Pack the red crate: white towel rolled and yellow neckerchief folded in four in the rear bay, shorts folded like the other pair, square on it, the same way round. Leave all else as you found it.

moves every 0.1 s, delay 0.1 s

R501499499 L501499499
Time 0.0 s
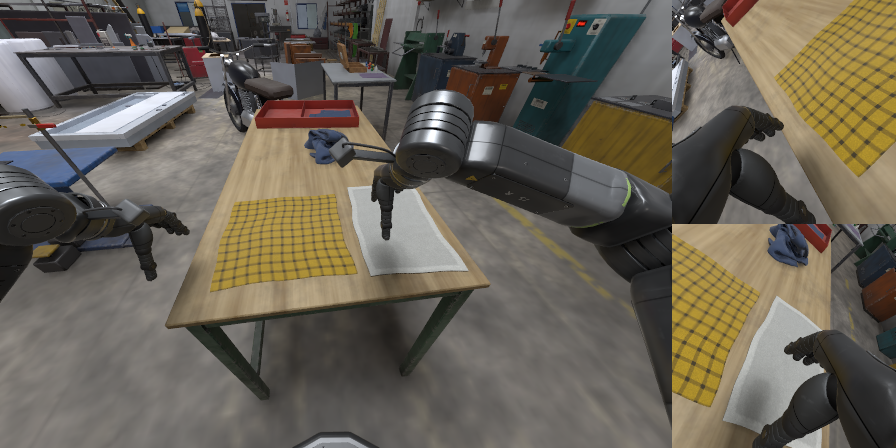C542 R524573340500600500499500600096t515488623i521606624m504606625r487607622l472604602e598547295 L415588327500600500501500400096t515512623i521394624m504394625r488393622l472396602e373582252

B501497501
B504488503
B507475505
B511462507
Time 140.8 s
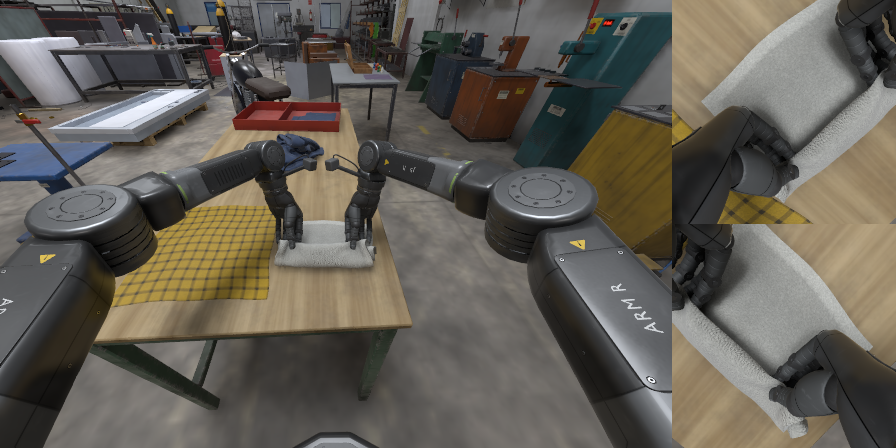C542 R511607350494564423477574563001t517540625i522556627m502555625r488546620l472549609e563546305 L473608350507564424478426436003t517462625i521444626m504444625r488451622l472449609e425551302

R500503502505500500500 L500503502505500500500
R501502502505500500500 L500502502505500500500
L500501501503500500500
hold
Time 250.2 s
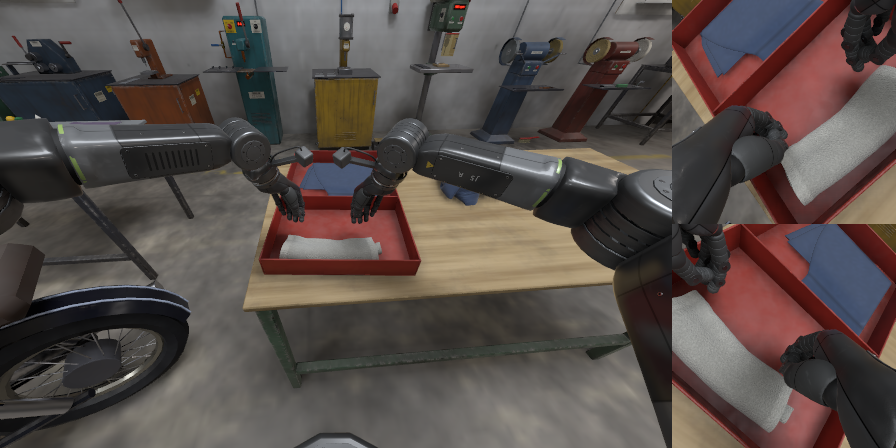C542 R517591353493595470478528593000t522579600i521590626m504590625r488590622l473592608e590543298 L473591354506595470477472407000t521421601i521410625m504411625r488410622l473410609e409527291

R504479499 L498478498503501500500
R501491499
L500499499500500500500
hold
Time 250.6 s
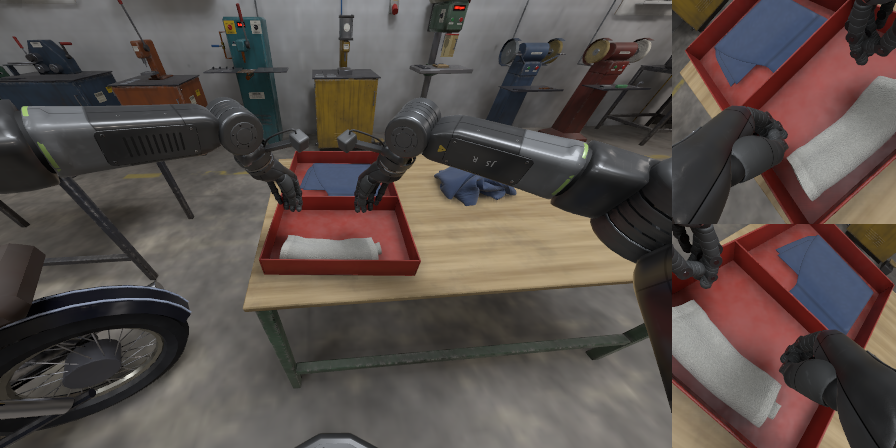C542 R518584353493596473478525594000t522579600i521590626m504590625r488590622l473592608e591538297 L473584354506596473476475406000t521421601i521410625m504411625r488410622l473410609e407523289

hold
R498514501501500500500 L501514502501500500500
R496530505502500500500 L502530507502500500500
R494542507502500500500 L503541510502500500500e506518511
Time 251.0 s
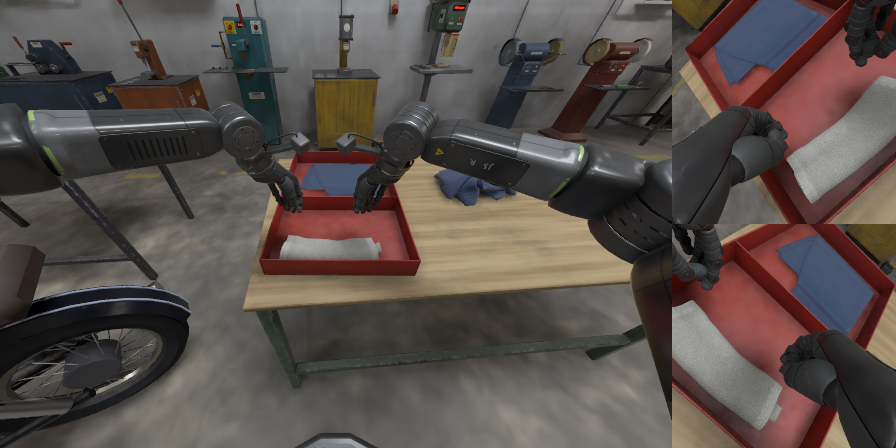C542 R517588354493596474478524595000t522579600i521590626m504590625r488590622l473592608e591539297 L473588355506596473477476406000t521421601i521410625m504411625r488410622l473410609e407524289

R494539508503500500500 L503538511503500500500e506516510
R496531504 L502531505e505513507
R499523500 L500524500e501511504
R500518498 L500518499e502509504
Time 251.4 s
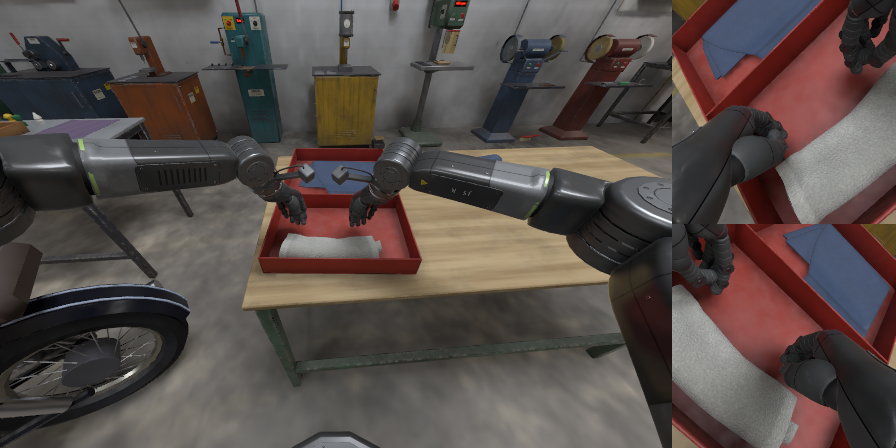C542 R515602356493597476478522595000t522579600i521590626m504590625r488590622l473592608e590546298 L474602357506597476476478405000t521421601i521410625m504411625r488410622l473410609e410529292

R500519497 L500518498e503510505
R500513495 L500513494e500506502
R501504492 L500504490e496500498
R501498488 L500498487e495496496
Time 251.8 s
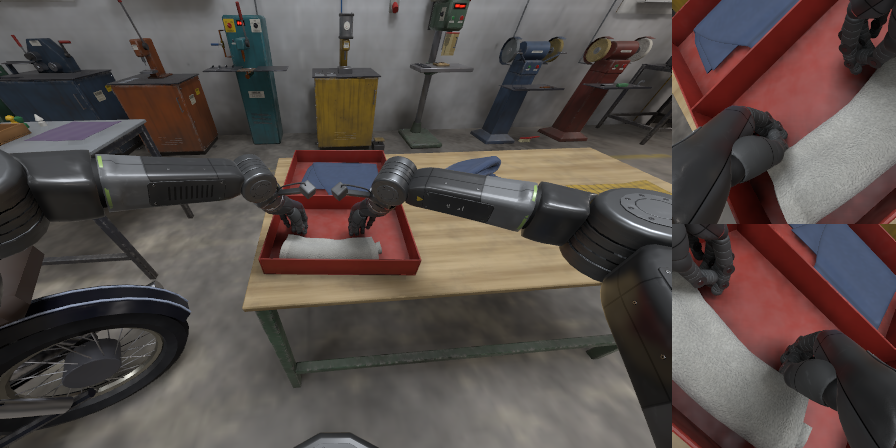C542 R515609355493597476478522595000t522579600i521590626m504590625r488590622l473592608e590550299 L474609357506597476476478405000t521421601i521410625m504411625r488410622l473410609e410533293

R500499487 L500498486
R499497488 L500497487
R500500488 L500500488
R500499489 L500499488
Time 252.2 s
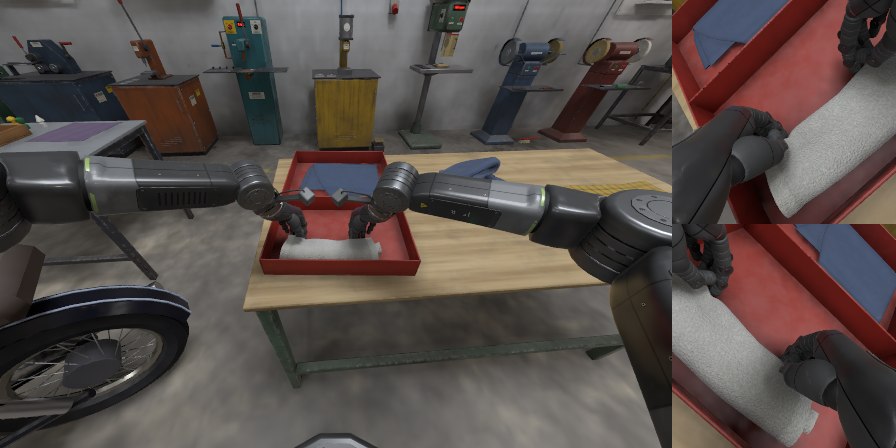C542 R515609351493597476478522595000t522579600i521590626m504590625r488590622l473592608e592549298 L474609352506597476477478405000t521421601i521410625m504411625r488410622l473410609e407531292

R500499488 L500498487
R500498487 L500498487
R500498487 L500499487
R500498488 L500499487
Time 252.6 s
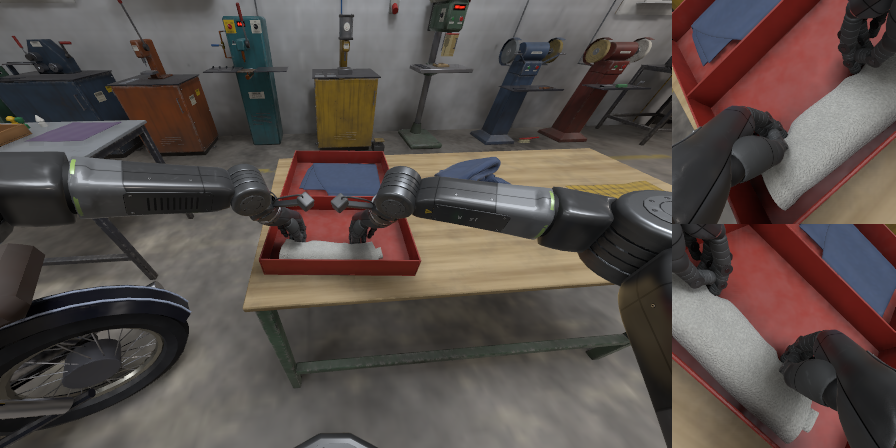C542 R515609346493597476478522595000t522579600i521590626m504590625r488590622l473592608e594549297 L474609347506597476476478405000t521421601i521410625m504411625r488410622l473410609e405530290

R500499489 L499499488
R500499493 L500499492
L500499496
hold
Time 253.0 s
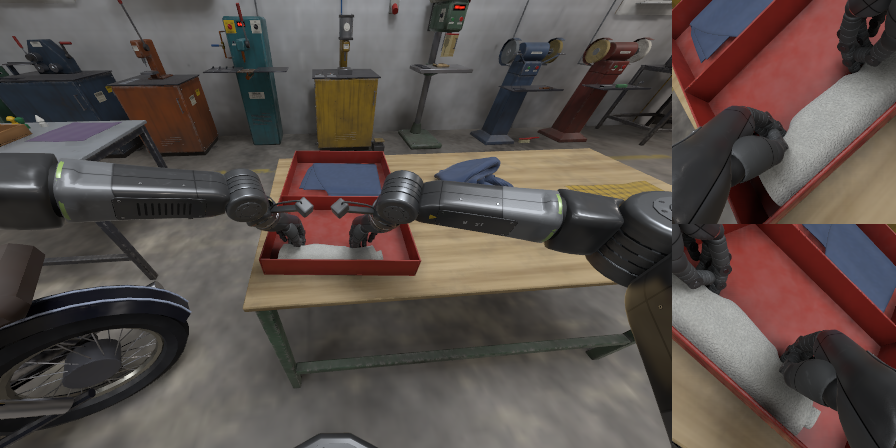C542 R515609343493597476478522595000t522579600i521590626m504590625r488590622l473592608e596548296 L474609344506597476477478405000t521421601i521410625m504411625r488410622l473410609e404529289

L500499499
hold
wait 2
R499499499
hold
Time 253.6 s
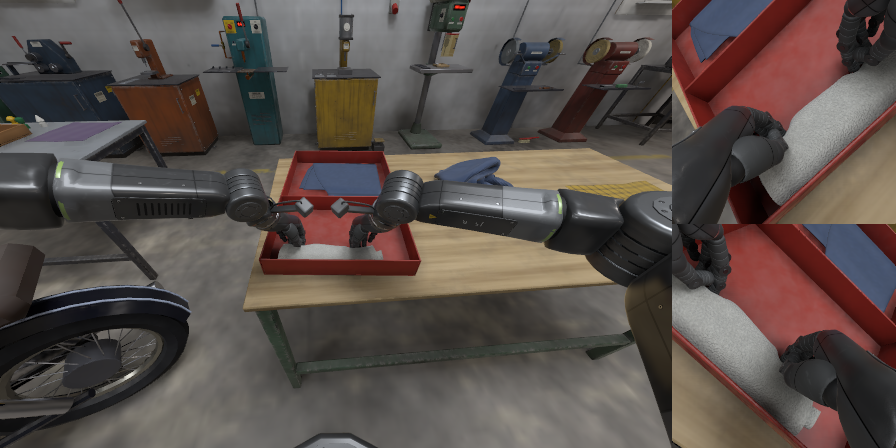C542 R515609343493597476478522595000t522579600i521590626m504590625r488590622l473592608e596548296 L474609344506597476477478405000t521421601i521410625m504411625r488410622l473410609e403529289

hold
hold
R500498505500502499500 L500499505500499500500e507497503
R500498512500503498500 L500499512500497501500e511498506
R500498515500503498500 L501498516500497502500e512500507
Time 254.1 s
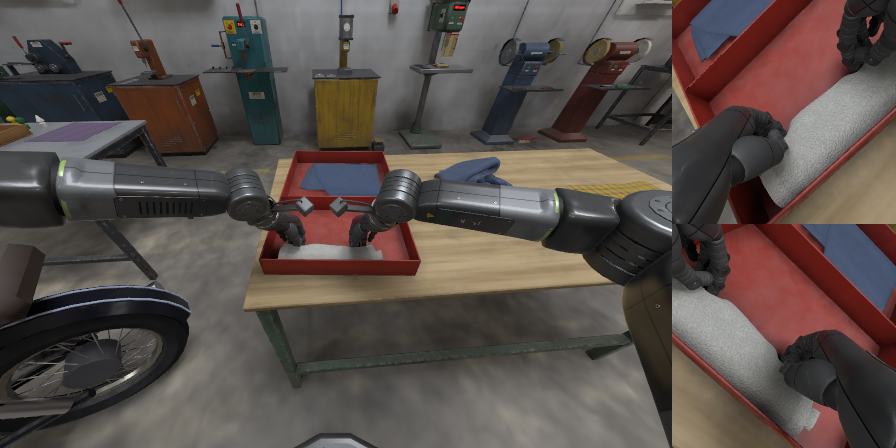C542 R515609345493597476480522595000t522579600i521590626m504590625r488590622l473592608e595549297 L474609345506597476477478405000t521421601i521410625m504411625r488410622l473410609e404529289

R501499514500503498500 L501498514500497502500
R500498509 L501498508
L500498503501499501500
hold
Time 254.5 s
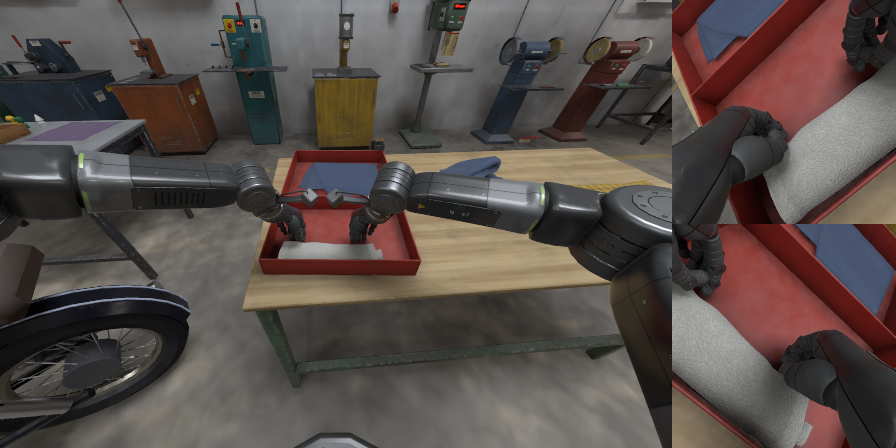C542 R515608349495597476484523596000t522579600i521590626m504590625r488590622l473592608e591548298 L474608350505597476481477404000t521421601i521410625m504411625r488410622l473410609e408529291

hold
hold
R503489502501500500500t494464520i500495500m500494500r500495500l500495501 L500489501t495536520i500506500m500506500r500506500l500505500
R505479504t493444524i500490500m500489500r500489500l500489501 L499478504501500500500t494555523i500511500m500511500r500511500l500511500
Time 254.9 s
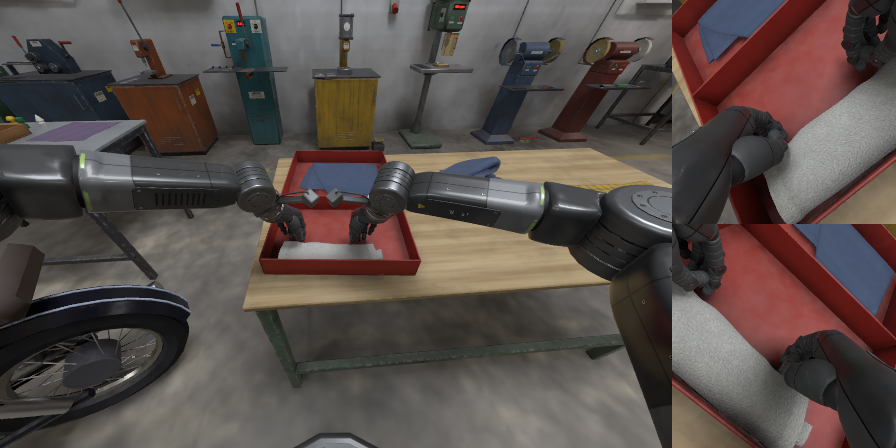C542 R515608350495597476483522596000t522578601i521590626m504590625r488590622l473591608e591548298 L474608350504597477481478404000t521422602i521410625m504411625r488410622l473410609e408528291

R506472505502500500500i500489500m500488500r500488500l500488500 L498471505i500512500m500512500r500512500
R508474503t497465506i500489500m500488500r500488500l500490500 L496473504501500500500t497530506i500512500m500512500r500512500l499506499
R515475501t499477501i500489500m500493500r500494500l500496500 L493475501501500500500t499522501i500505500m500505500r500505500l499502500
R521477498501500500500t500487500i500494500m500495500r500495500l500496500 L490477498502500500500t500514500i500505500m500505500r500505500l500504500
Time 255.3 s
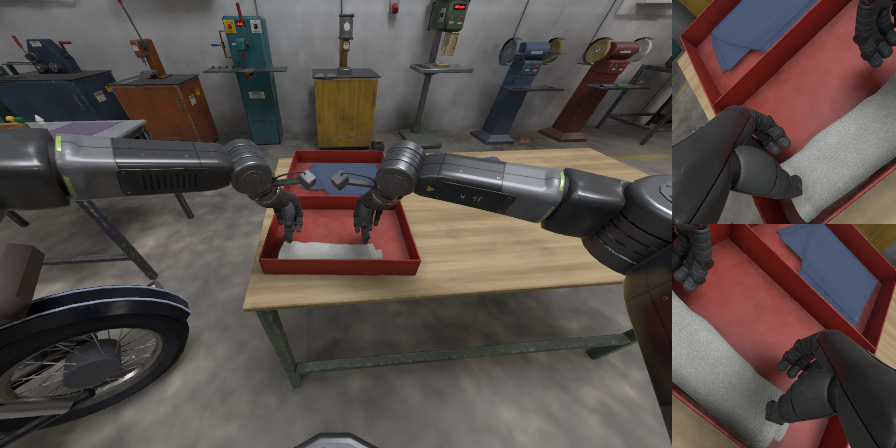C542 R518598352495597478483520596040t515520625i521575626m504574625r488575622l473577609e593544297 L473598352505597478481479404037t515477625i521426625m504426625r488425622l472422609e407526290

R525477495502500500500t500499499i500496499m500497500r500496500l500496500 L489477496t500504499i500504500m500503500r500504500l500504500e490490489
R526477494t500509500i500499500 L489477495t499493500m500503500l500504500e491490489
R526477494501500500500t500504500i500497500e518489486 L489477495501500500500t500495500i500502500
R526477495501500500500t501516497i500491498m500495499 L488478495501500500500t501482497i499509498m500505499
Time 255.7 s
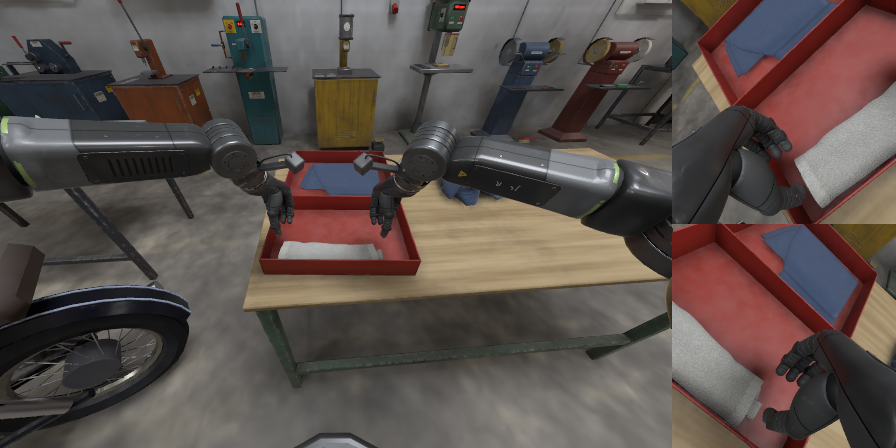C542 R527590351495598480483519597040t515516624i521570625m504571625r488571622l473573609e600541292 L469590351505598480481481404040t515484624i521430625m504430625r488429622l472426609e403522285

R525477495501500500500t500504500i500501500m500499500 L488477496t500496500i499500500m500501500
R524479495501500500500t500508499i500499500m500498500 L489478496501500500500t500494500i500501500m500501500
R516486497t499498501i500505501m500502501 L492486497t499503501i501495501m500498501
R507494498 L497494498501500500500
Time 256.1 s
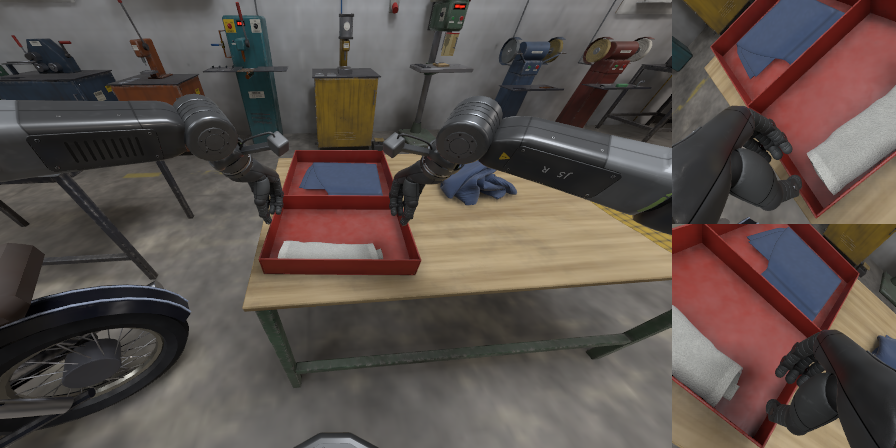C542 R538581349494598482483517597026t516526624i521567625m504568625r488570622l473572609e607537286 L464580350505598481482483403027t515474624i521433625m504432625r488430622l472427609e399519281

Li500498500
Rm500501500 Lm500499500
hold
B500498500
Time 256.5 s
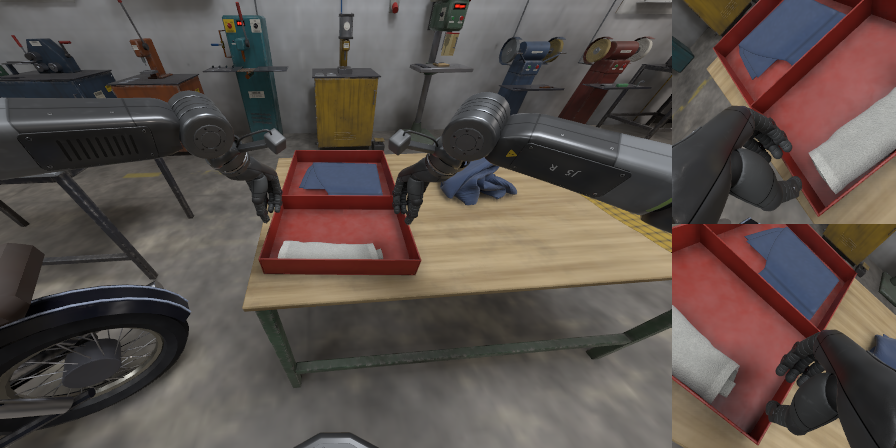C542 R539580349494598482483517597031t515524624i521570625m504570626r488570622l473572609e608537285 L463580350505598482481483403031t515476624i521430625m504430626r488430622l472427609e399519280

B500492500
B500484500
B500475500
B500466500
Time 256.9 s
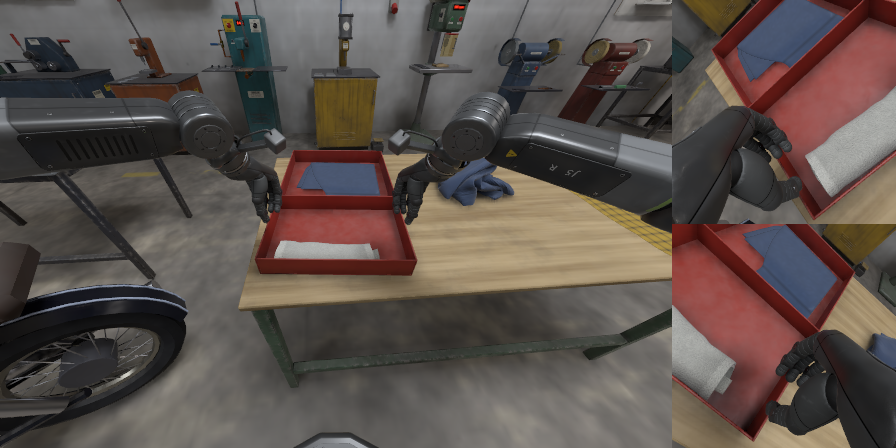C542 R539580349495598482483517597031t515524624i521570625m504570626r488570622l473572609e608537285 L464580350505598482481483403031t515476624i521430625m504430626r488430622l472427609e399519280

B500458501
B500452501
B500446501
B500441500
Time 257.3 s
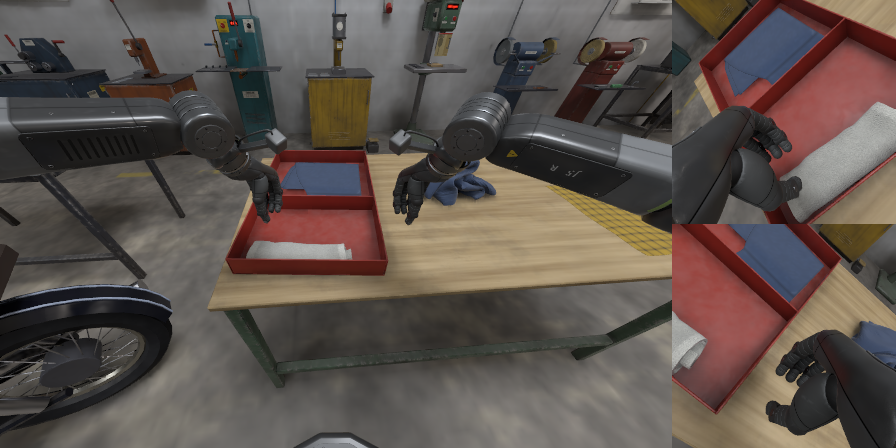C542 R539580349494598482484517597031t515524624i521570625m504570626r488570622l473572609e606537285 L464580350505598482481483403031t515476624i521430625m504430626r488430622l472427609e396519280

B500437501
B500434501
B500431501
B500431500
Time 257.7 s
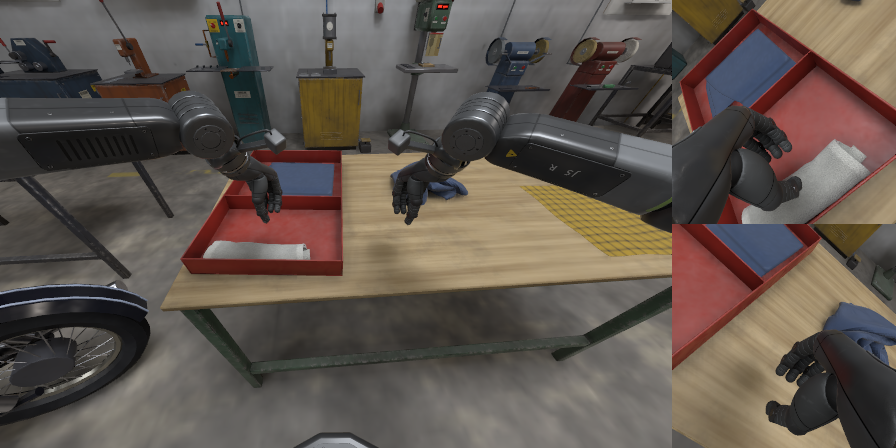C542 R539580349494598482483517597031t515524624i521570625m504570626r488570622l473572609e605537285 L463580350505598482482483403031t515476624i521430625m504430626r488430622l472427609e395519280

B500430500
B500432501
B500435501
B500438501
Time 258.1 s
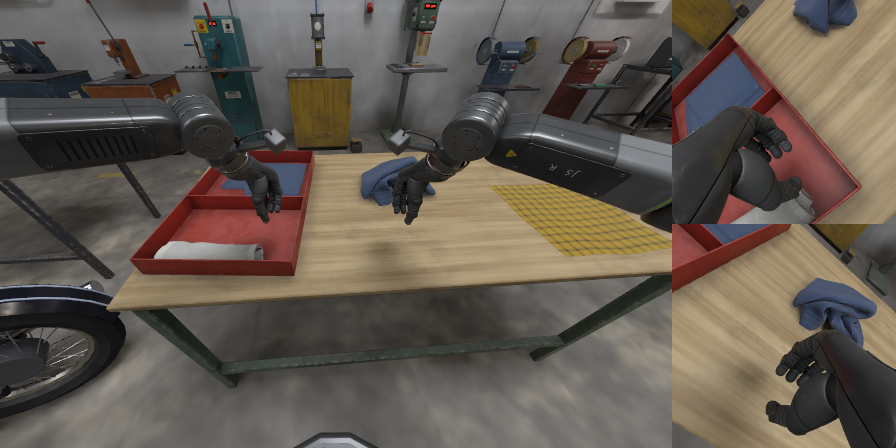C542 R539580349494598482483517597031t515524624i521570625m504570626r488570622l473572609e608537285 L463580350505598482482483403031t515476624i521430625m504430626r488430622l472427609e398519280

B500443500
B500448500
B500454500
B500461501
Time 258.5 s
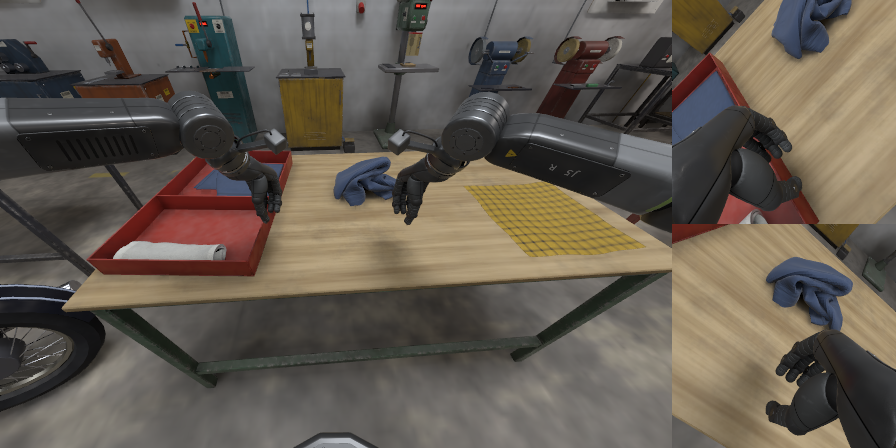C542 R538580349494598482483517597031t515524624i521570625m504570626r488570622l473572609e608537285 L463580350505598482482483403031t515476624i521430625m504430626r488430622l472427609e398519280

B500469501
B500477500
B500486500
hold
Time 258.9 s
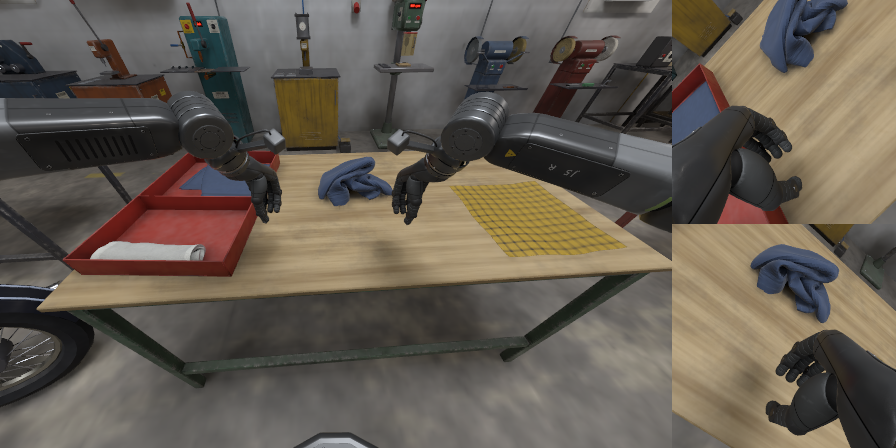C542 R538580349494598482483517597031t515524624i521570625m504570626r488570622l473572609e606537286 L463580350505598482482483403031t515476624i521430625m504430626r488430622l472427609e397519280

hold
hold
hold
hold
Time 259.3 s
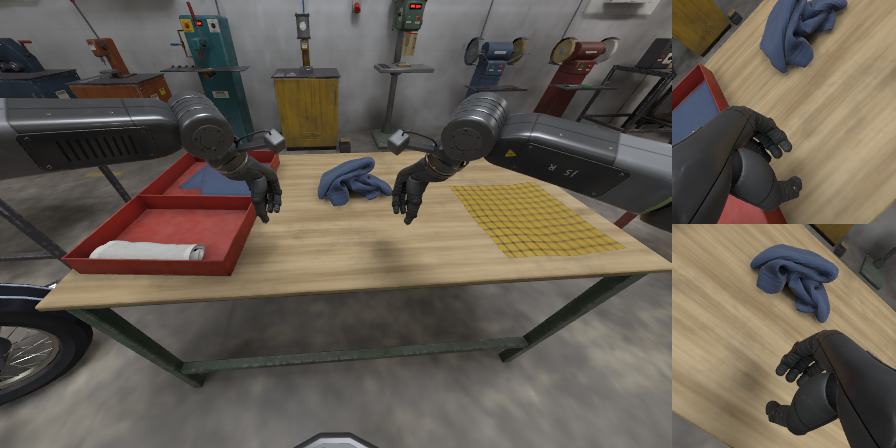C542 R539580349495598482483517597031t515524624i521570625m504570626r488570622l473572609e609537285 L463580350505598482482483403031t515476624i521430625m504430626r488430622l472427609e399519280

hold
hold
hold
hold
B500499500
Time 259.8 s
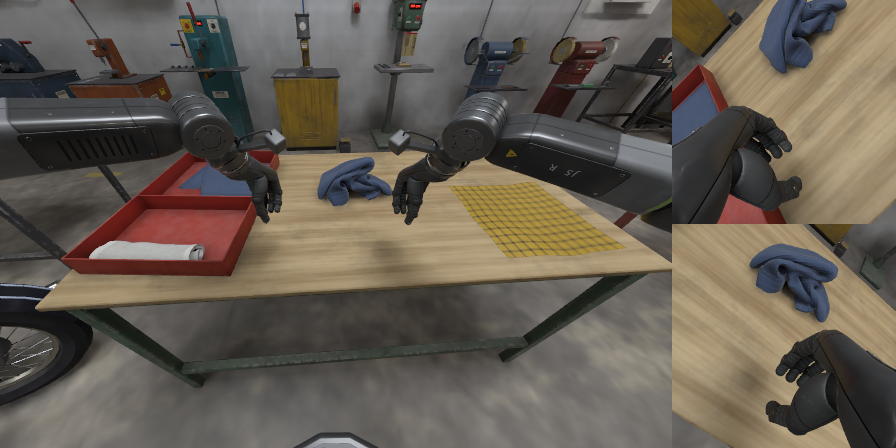C542 R539580349494598482483517597031t515524624i521570625m504570626r488570622l473572609e608537285 L463580350505598482482483403031t515476624i521430625m504430626r488430622l472427609e399519280

B500495500
B500488500
B500482500
B500476500
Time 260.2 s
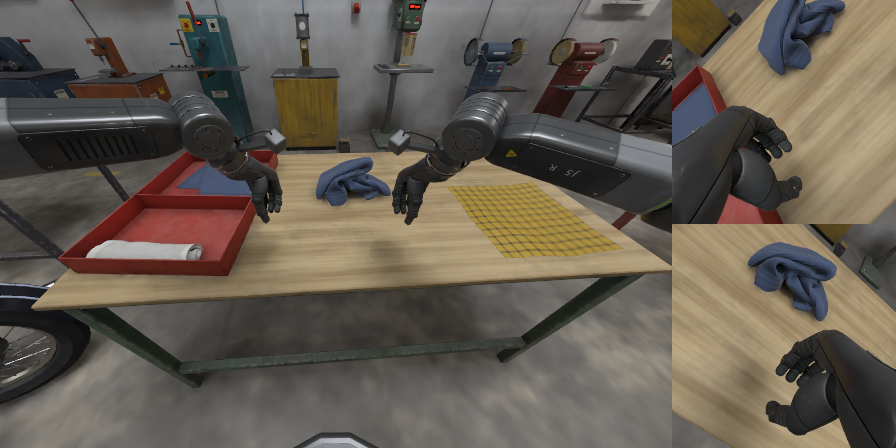C542 R539580349495598482484517597031t515524624i521570625m504570626r488570622l473572609e608537285 L464580350505598482481483403031t515476624i521430625m504430626r488430622l472427609e399519280

B500470499
B500465500
B500459500
B500454500
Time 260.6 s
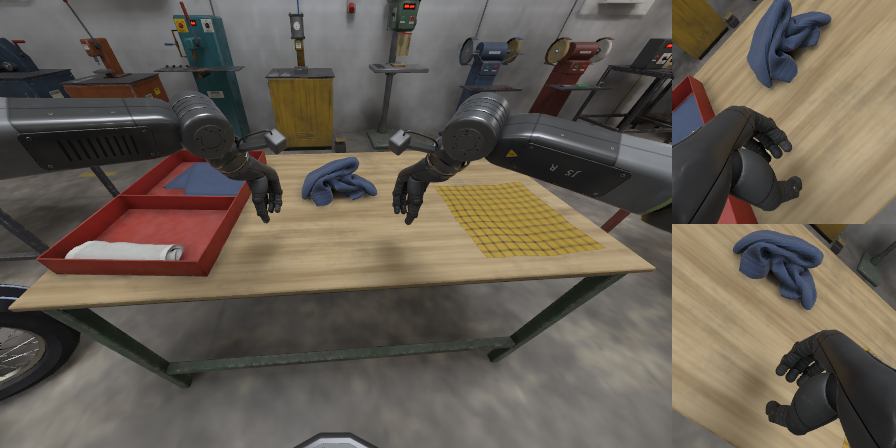C542 R539580349495598482484517597031t515524624i521570625m504570626r488570622l473572609e607537285 L464580350505598482481483403031t515476624i521430625m504430626r488430622l472427609e397519280

B500449499
B500446499
B500441500
B500438500
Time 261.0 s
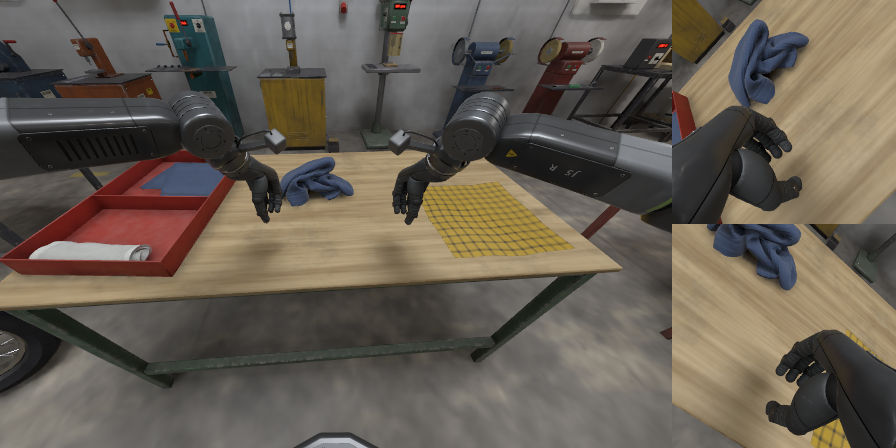C542 R539580349495598482484517597031t515524624i521570625m504570626r488570622l473572609e606537285 L463580350505598482481483403031t515476624i521430625m504430626r488430622l472427609e396519280

B500435499
B500433499
B500431499
B500429500
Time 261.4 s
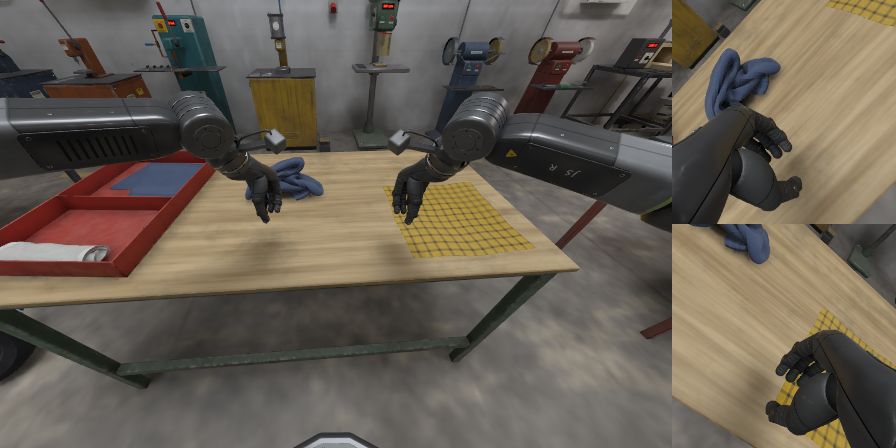C542 R539580349495598482483517597031t515524624i521570625m504570626r488570622l473572609e605537285 L463580350505598482481483403031t515476624i521430625m504430626r488430622l472427609e395519280

B500428500
B500427500
B500428499
B500429499
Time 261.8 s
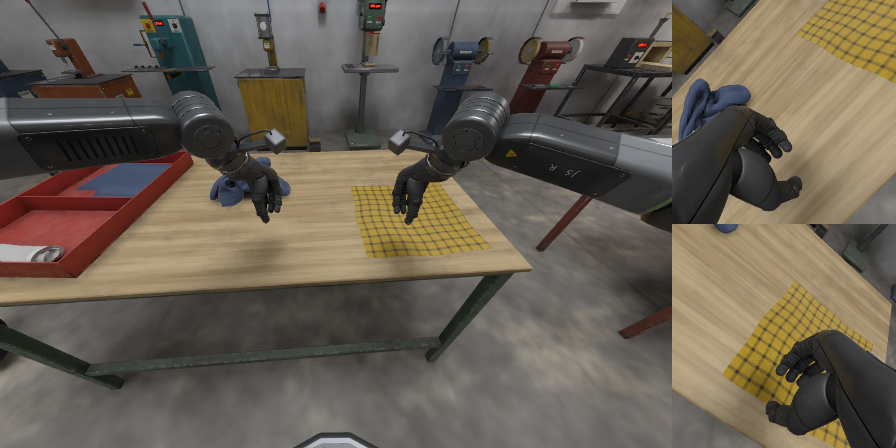C542 R539580349494598482483517597031t515524624i521570625m504570626r488570622l473572609e604537285 L463580350505598482482483403031t515476624i521430625m504430626r488430622l472427609e395519280

B500429499
B500432499
B500433500
B500437500
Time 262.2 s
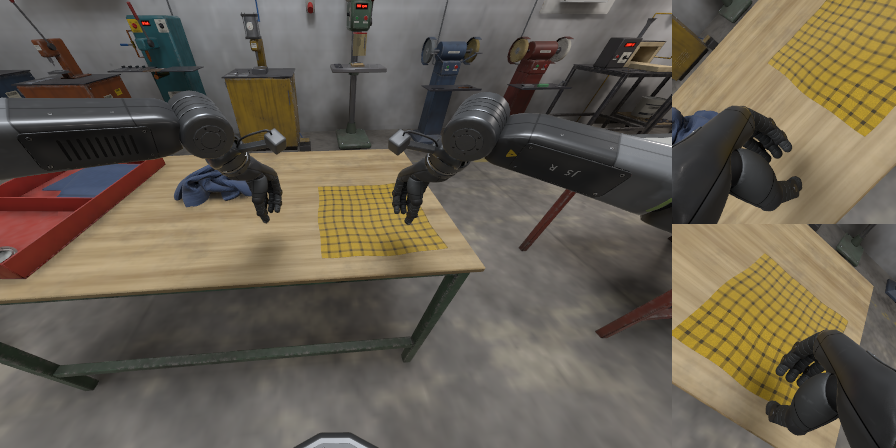C542 R539580349494598482483517597031t515524624i521570625m504570626r488570622l473572609e605537285 L463580350505598482482483403031t515476624i521430625m504430626r488430622l472427609e395519280

B500440500
B500442499
B500447499
B500451499
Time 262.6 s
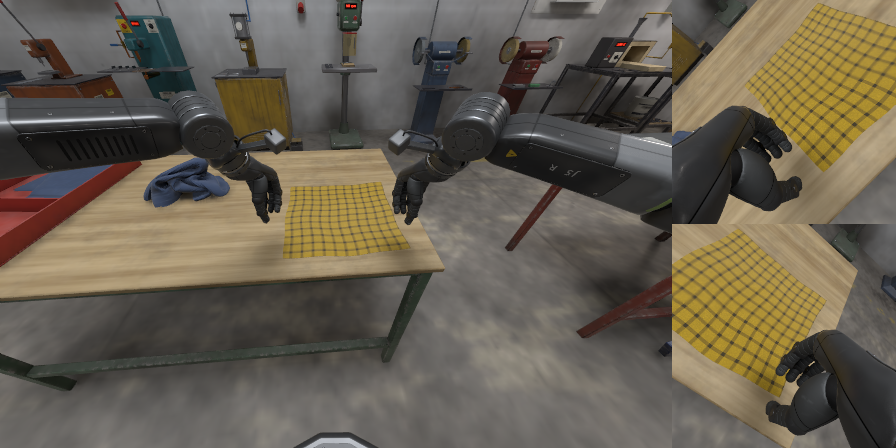C542 R539580349494598482483517597031t515524624i521570625m504570626r488570622l473572609e605537285 L463580350505598482482483403031t515476624i521430625m504430626r488430622l472427609e395519280

B500457500
B500462500
B500467500
B500473500
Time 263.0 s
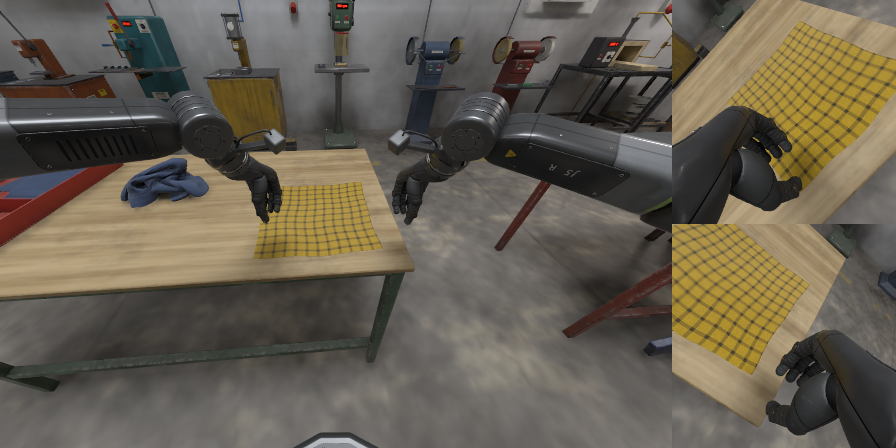C542 R538580349494598482483517597031t515524624i521570625m504570626r488570622l473572609e606537285 L463580350505598482482483403031t515476624i521430625m504430626r488430622l472427609e396519280

B500479500
B500485500
B500491500
hold
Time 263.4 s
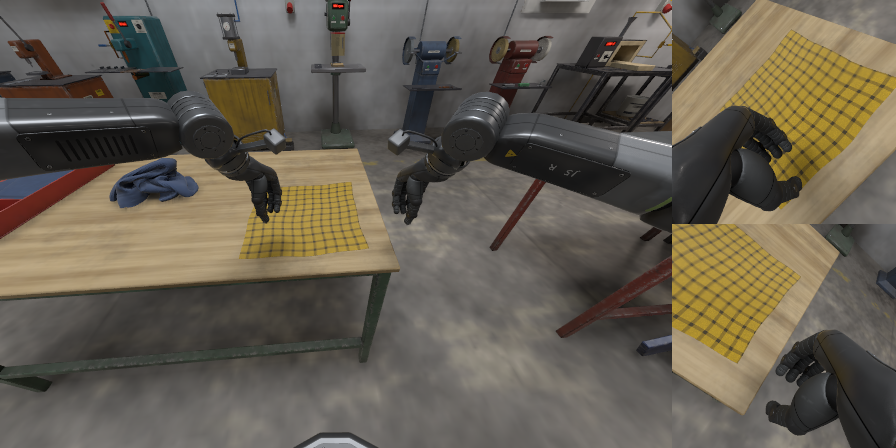C542 R538580349494598482483517597031t515524624i521570625m504570626r488570622l473572609e607537285 L463580350505598482482483403031t515476624i521430625m504430626r488430622l472427609e397519280

B500497503
B500493509
B500486516
B500480521
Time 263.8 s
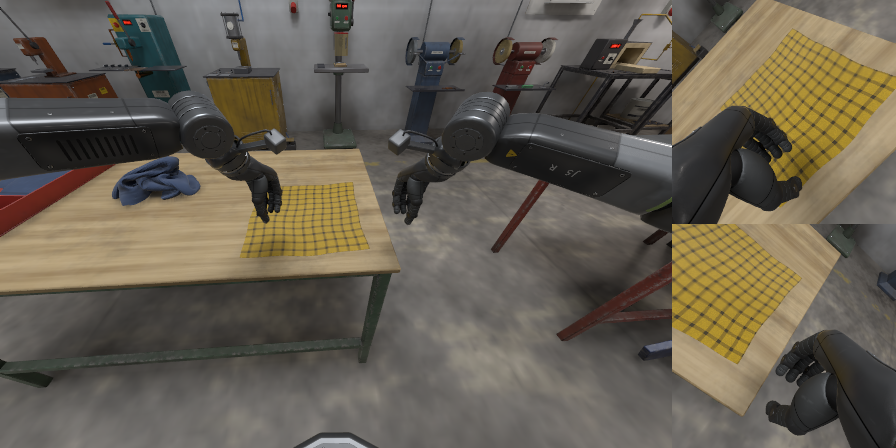C542 R539580349495598482483517597031t515524624i521570625m504570626r488570622l473572609e609537285 L464580350505598482481483403031t515476624i521430625m504430626r488430622l472427609e399519281

B500475527
B501471532
B501466538
B501461543
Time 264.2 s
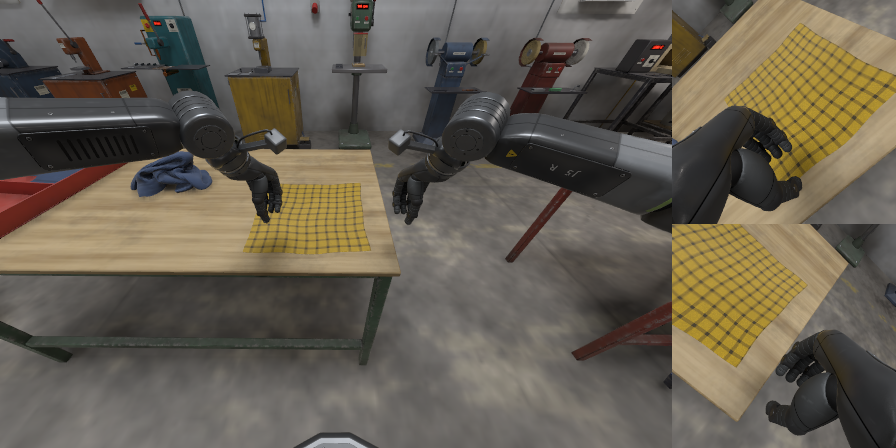C542 R539580349494598482484517597031t515524624i521570625m504570626r488570622l473572609e609537286 L463580350505598482481483403031t515476624i521430625m504430626r488430622l472427609e399519281

B502457548
B503454552
B503449557
B503445561
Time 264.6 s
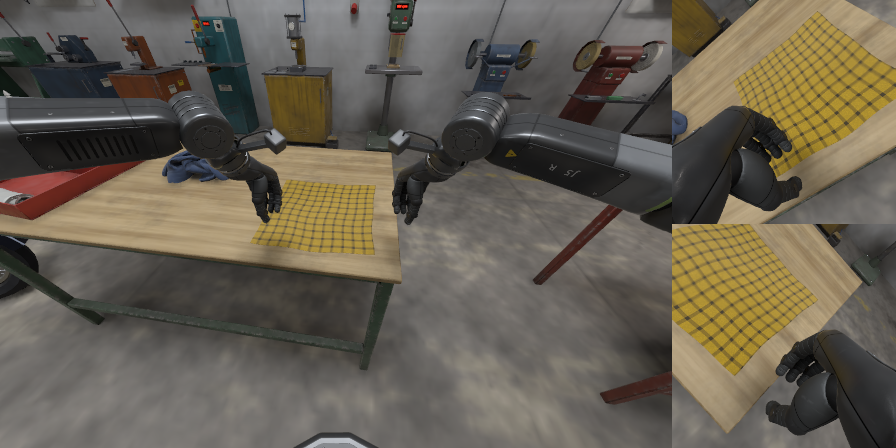C542 R539580349495598482484517597031t515524624i521570625m504570626r488570622l473572609e608537283 L463580350505598482481483403031t515476624i521430625m504430626r488430622l472427609e398519283

B503442564
B504438569
B504436572
B505434574
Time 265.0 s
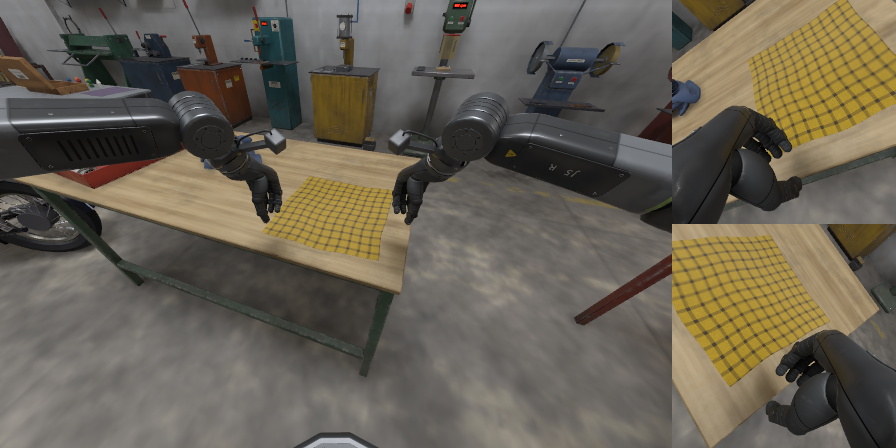C542 R539580349495598482483517597031t515524624i521570625m504570626r488570622l473572609e607537283 L463580350505598482481483403031t515476624i521430625m504430626r488430622l472427609e397519284

B505431577
B505430578
B505428580
B505428580
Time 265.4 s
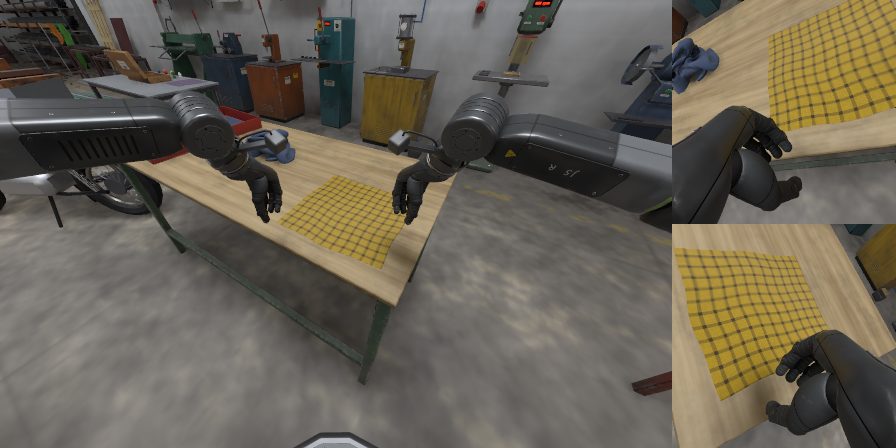C542 R539580349495598482484517597031t515524624i521570625m504570626r488570622l473572609e609537286 L463580350505598482481483403031t515476624i521430625m504430626r488430622l472427609e399519281

B505426582
B506426583
B506427581
B506427581
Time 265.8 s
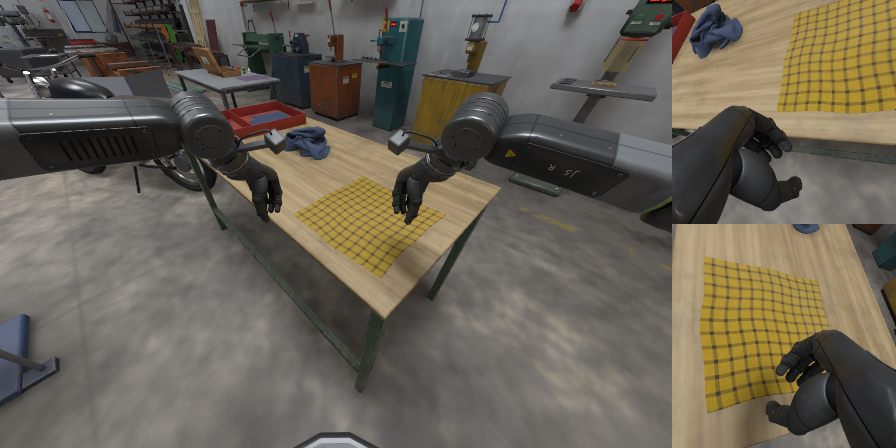C542 R539580349494598482483517597031t515524624i521570625m504570626r488570622l473572609e606537283 L463580350505598482481483403031t515476624i521430625m504430626r488430622l472427609e397519284

B505429579
B505431577
B505432576
B504434574
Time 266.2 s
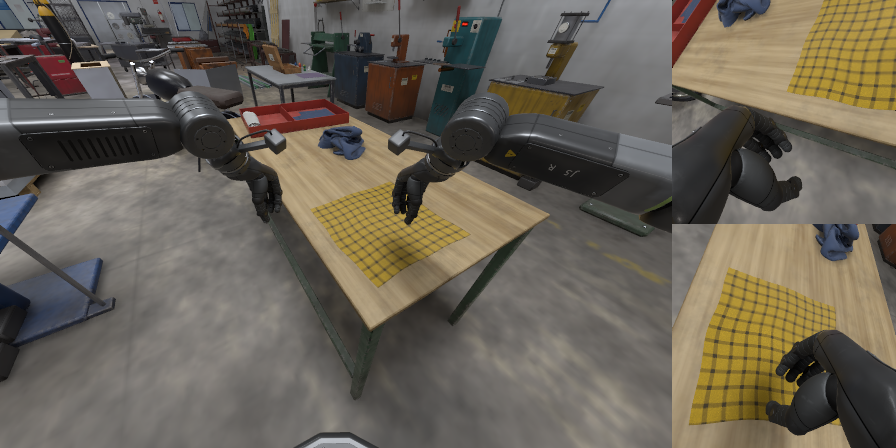C542 R539580349494598482483517597031t515524624i521570625m504570626r488570622l473572609e607537283 L463580350505598482481483403031t515476624i521430625m504430626r488430622l472427609e397519284

B504437570
B504439568
B504443564
B503446561
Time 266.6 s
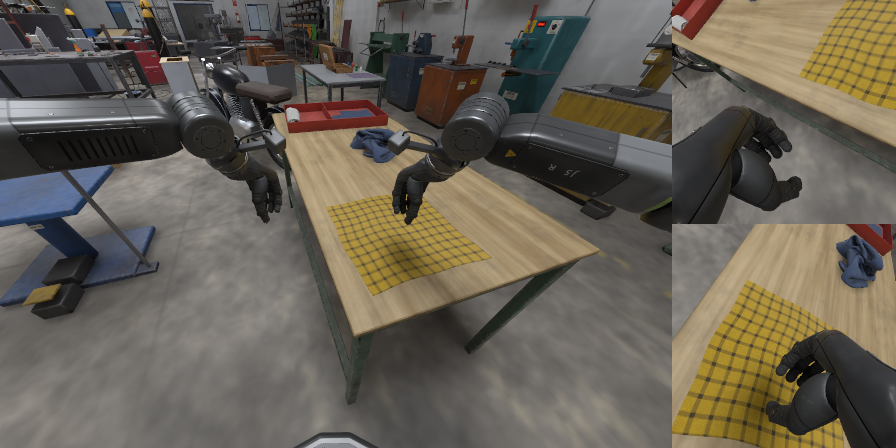C542 R539580349494598482483517597031t515524624i521570625m504570626r488570622l473572609e608537286 L463580350505598482482483403031t515476624i521430625m504430626r488430622l472427609e398519281

B502450556
B502453552
B502458547
B502462542
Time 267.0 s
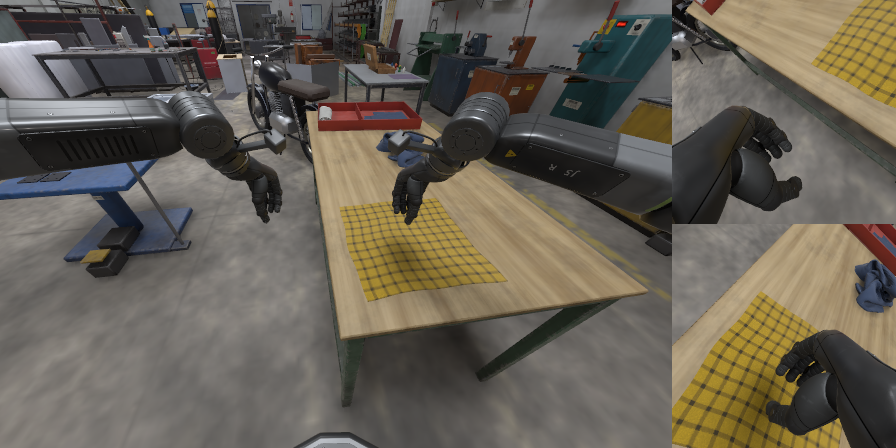C542 R539580349494598482483517597031t515524624i521570625m504570626r488570622l473572609e607537284 L463580350505598482482483403031t515476624i521430625m504430626r488430622l472427609e397519282

B501467537
B501472531
B501477526
B500482520
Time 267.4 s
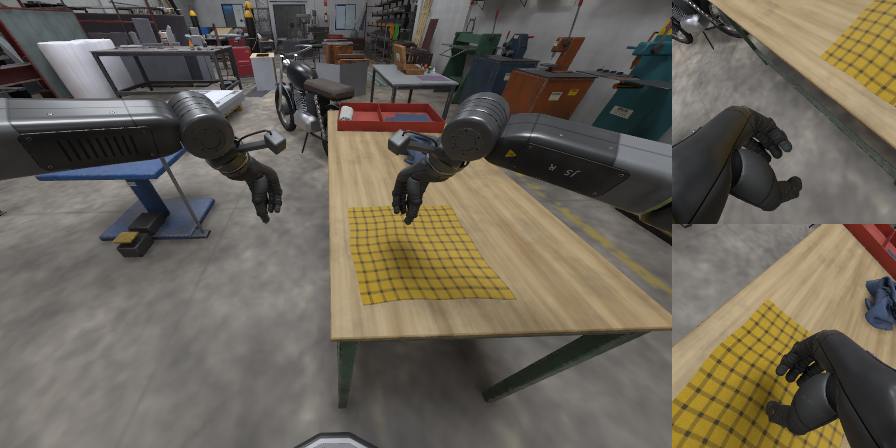C542 R538580349494598482483517597031t515524624i521570625m504570626r488570622l473572609e607537284 L463580350505598482482483403031t515476624i521430625m504430626r488430622l472427609e398519281

B500487514
B500492508
B500496504
B500491501
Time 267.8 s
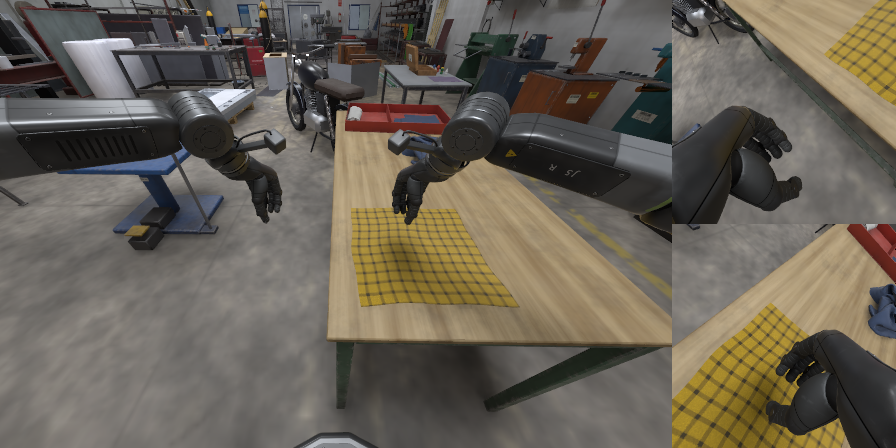C542 R538580349494598482483517597031t515524624i521570625m504570626r488570622l473572609e608537285 L463580350505598482482483403031t515476624i521430625m504430626r488430622l472427609e398519280

B501479500
B501464500
B502452500
B502444500
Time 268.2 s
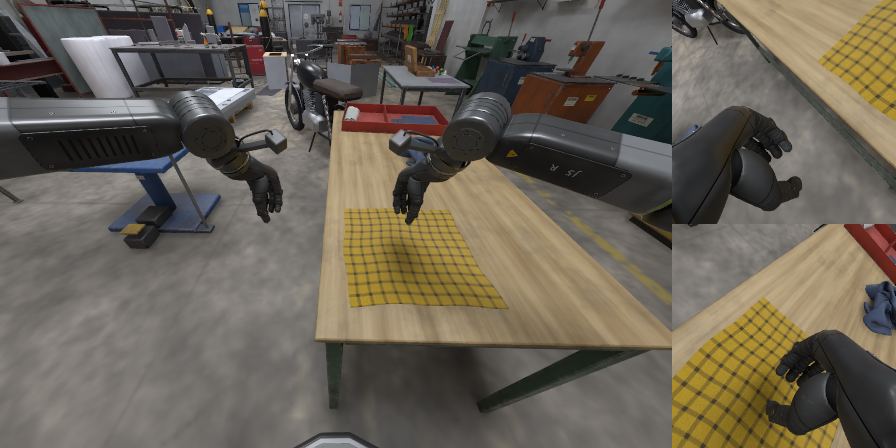C542 R540580349495598482484517597031t515524624i521570625m504570626r488570622l473572609e608537285 L464580350505598482481483403031t515476624i521430625m504430626r488430622l472427609e398519280

B503440500
B502441500
B502444501
B502450501
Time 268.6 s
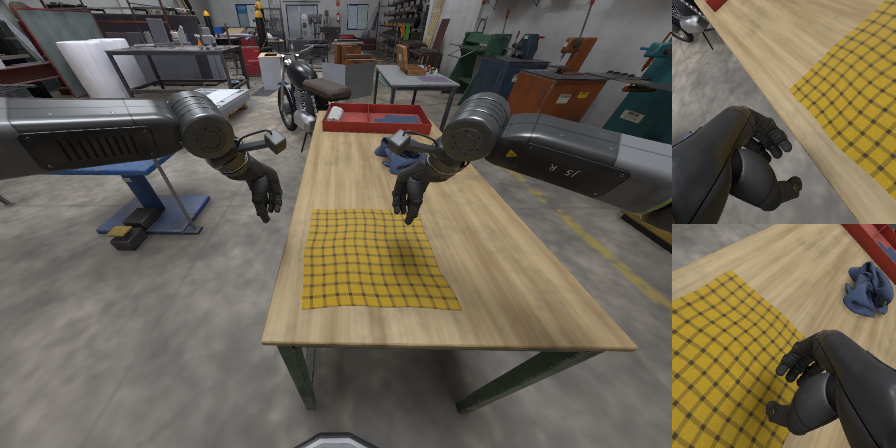C542 R538580349494598482483517597031t515524624i521570625m504570626r488570622l473572609e605537285 L463580350505598482482483403031t515476624i521430625m504430626r488430622l472427609e395519280

B502459500
B501471500
B500484500
hold
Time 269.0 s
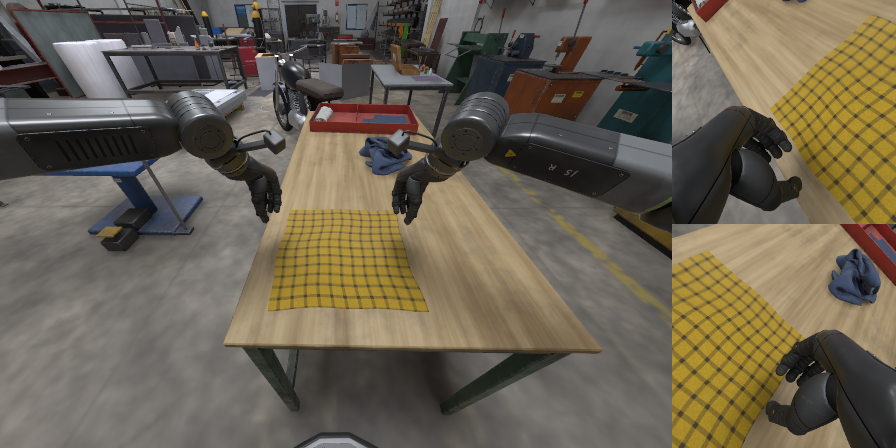C542 R538580349494598482483517597031t515524624i521570625m504570626r488570622l473572609e606537285 L463580350504598482482483403031t515476624i521430625m504430626r488430622l472427609e397519280

hold
hold
hold
hold
